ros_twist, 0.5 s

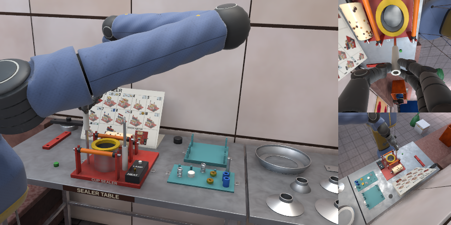R 601 -129 282, 5 43 -90, -98 17 3, 11, tips 0 -17 176, 15 16 178, -15 17 178. Base. Camera -452 -700 659, 93 20 -32, 22 -97 4

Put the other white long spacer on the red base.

twist: {linear: {x: 0.000, y: -0.001, z: -0.226}, angular: {x: 0.00, y: 0.00, z: 0.00}}
gripper: {position: 0.000}
thumb: {thumb_x: 0.000, thumb_y: 0.000, thumb_z: 0.000}
index: {index_x: 0.000, index_y: 0.000, index_z: 0.000}
middle: {middle_x: 0.000, middle_y: 0.000, middle_z: 0.000}
cmd_vel: {linear: {x: 0.000, y: 0.000}, angular: {z: 0.000}}
